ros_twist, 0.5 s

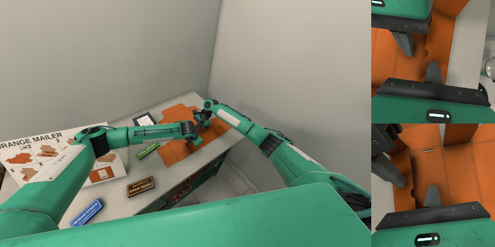R 616 -152 18, -22 45 -86, 90 44 0, 0. L 539 -153 35, 28 -37 -89, -90 -42 -10, 0. Base. Head -9 49. Camera 129 -13 673, 65 -10 -75, -15 -99 0

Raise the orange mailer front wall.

right_twist: {linear: {x: 0.000, y: 0.000, z: 0.000}, angular: {x: 0.00, y: 0.00, z: 0.00}}
right_gripper: {position: 0.000}
left_twist: {linear: {x: -0.156, y: -0.051, z: 0.065}, angular: {x: 0.21, y: 0.23, z: 0.01}}
left_gripper: {position: 0.036}
cmd_vel: {linear: {x: 0.000, y: 0.000}, angular: {z: 0.000}}
head: {pan: 0.00, tilt: 0.00}
